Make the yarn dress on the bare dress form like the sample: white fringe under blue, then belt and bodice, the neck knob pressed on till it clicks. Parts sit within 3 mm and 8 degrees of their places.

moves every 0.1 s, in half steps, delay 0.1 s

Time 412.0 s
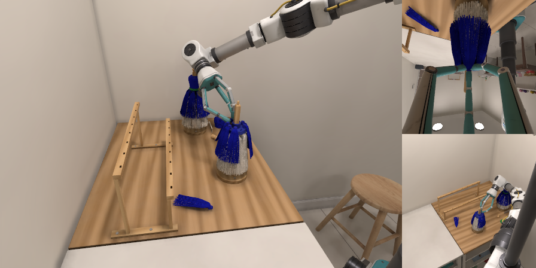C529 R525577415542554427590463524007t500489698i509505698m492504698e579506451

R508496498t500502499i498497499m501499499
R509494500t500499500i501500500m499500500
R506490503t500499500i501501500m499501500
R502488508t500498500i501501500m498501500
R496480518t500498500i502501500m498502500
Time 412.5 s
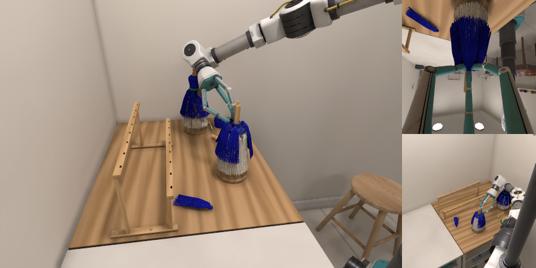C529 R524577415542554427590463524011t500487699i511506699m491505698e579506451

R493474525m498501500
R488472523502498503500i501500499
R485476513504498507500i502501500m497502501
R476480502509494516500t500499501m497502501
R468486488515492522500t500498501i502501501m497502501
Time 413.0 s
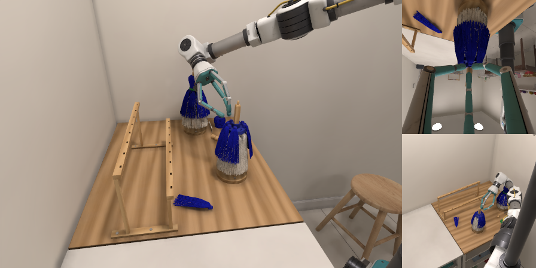C529 R520574419541556428590464524017t500485699i513507698m488507698e574507445

R461496467520488532500i501501501
R456508447525486541500i501501501
R459522424529482548500
R465534410533480550500m499501500
R478546393536476551500
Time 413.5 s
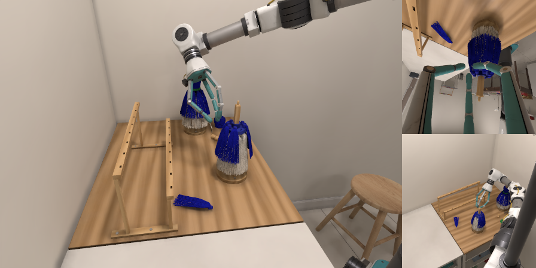C529 R510578410531577444594485530021t500483700i515509700m486508699e576497451

R490558381540474551500
R505568371543472551500
R515574368546470552500
R522578365546470549500
R526584368547470547500
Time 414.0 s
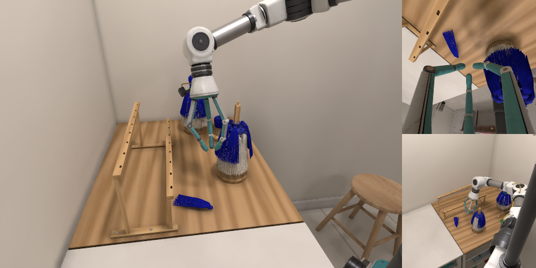C529 R508592391511595471589503545022t500483700i515509700m485509699e576494453

R525590373547470542500
R522596384545472539500
R513592405538478531500
R509582431530484524500
R504556459520490514500
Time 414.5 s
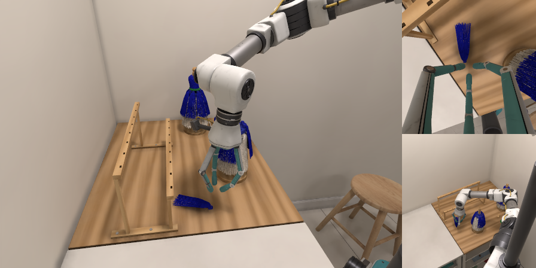C529 R511611370489599500577509563022t500483700i515509700m485509699e570505439

hold
hold
hold
hold
R503498501
hold
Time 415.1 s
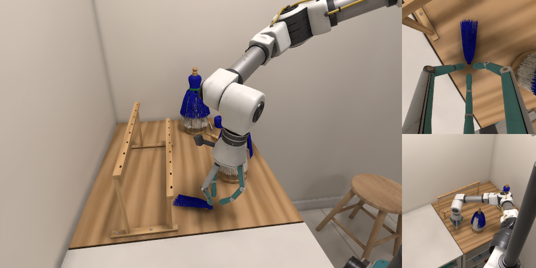C529 R511616366484599506575508566022t500483700i515509700m485509699e568511432

hold
R500498500
R498498501
R497500502
R498498501
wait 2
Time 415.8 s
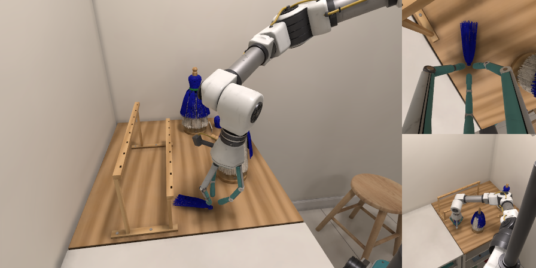C529 R510617367484599505575508566022t500483700i515509700m485509699e568511432

R500512500
R497528502501500502500
R497538502
R498538504
R498530504
R499522503t500503500i498499500m501499501
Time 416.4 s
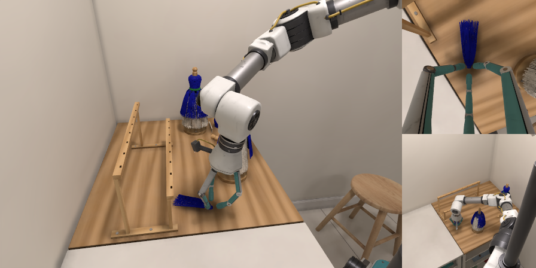C529 R509622367484598506575509566022t500483700i515509700m485509699e568514429

R500512500t500503500i496498499m502499500
R502506499t500507498i491495497m508495498
R502502499t500501500i499499500m501499500
Rt500499501i502501501m500500501
Rt500498501
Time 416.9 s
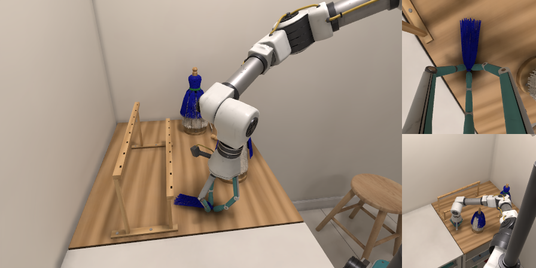C529 R508625367483598506575509566012t500487699i510507699m490506699e568515429

Rm502499501
Rt500505498i495497498m504498499
Rt500509497i489494496m509495497
Rt500512496i486492495m511493495
Rt500510497
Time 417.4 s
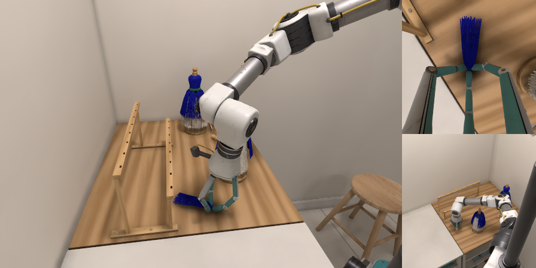C529 R508625367483598506575509566008t500489699i509506698m492504698e568515429

Ri489491495
R503494501t500507498i491492496m507496497
R504488500t500505498i493493497m505497498
R506472499m505498498
R510454497t500506498i493494497
